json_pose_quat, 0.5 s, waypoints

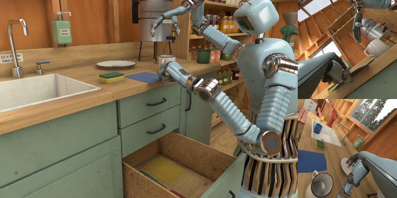R 589 -136 1073, 0 0 -100, 100 0 0, 108, tips 16 23 126, 25 155 127, 7 155 127, -11 156 122, -28 156 103. L 625 109 896, 55 -55 -64, -45 45 -77, 0, tips 17 -72 126, 18 -94 127, 7 -68 75, -9 -63 65, -21 -61 57. Camera 708 1047 1113, -3 -95 -32, -100 3 0
{"right": {"position": [0.589, -0.136, 1.073], "rotation": [0.000, -0.707, -0.707, 0.000], "gripper": 0.108, "thumb": [0.016, 0.023, 0.126], "index": [0.025, 0.155, 0.127], "middle": [0.007, 0.155, 0.127], "ring": [-0.011, 0.156, 0.122], "little": [-0.028, 0.156, 0.103]}, "left": {"position": [0.625, 0.109, 0.896], "rotation": [0.163, -0.346, 0.835, -0.395], "gripper": 0.000, "thumb": [0.017, -0.072, 0.126], "index": [0.018, -0.094, 0.127], "middle": [0.007, -0.068, 0.075], "ring": [-0.009, -0.063, 0.065], "little": [-0.021, -0.061, 0.057]}}

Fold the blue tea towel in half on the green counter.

{"right": {"position": [0.589, -0.137, 1.073]}, "left": {"position": [0.632, 0.102, 0.913], "rotation": [0.122, -0.362, 0.876, -0.294], "thumb": [0.017, -0.075, 0.125], "index": [0.019, -0.091, 0.127], "middle": [0.007, -0.068, 0.073], "ring": [-0.010, -0.063, 0.065], "little": [-0.020, -0.061, 0.057]}}
